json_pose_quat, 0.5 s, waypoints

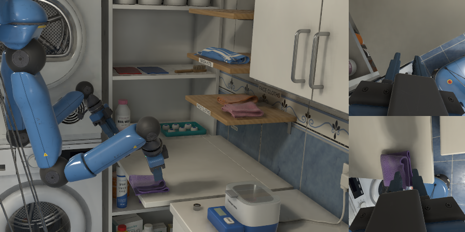R 484 -238 86, 29 44 -85, 0 -89 -46, 25. L 456 267 84, 52 -9 -85, -62 -72 -31, 29. Base. Camera -9 -1657 677, 35 90 -25, 94 -35 3
{"right": {"position": [0.484, -0.238, 0.086], "rotation": [0.232, -0.961, 0.034, -0.143], "gripper": 0.025}, "left": {"position": [0.456, 0.267, 0.084], "rotation": [0.061, -0.888, 0.367, -0.269], "gripper": 0.029}, "base": [0.000, 0.000, 0.000]}

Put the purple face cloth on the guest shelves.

{"right": {"position": [0.507, -0.222, 0.085], "rotation": [0.195, -0.968, 0.028, -0.155], "gripper": 0.032}, "left": {"position": [0.456, 0.267, 0.085]}}
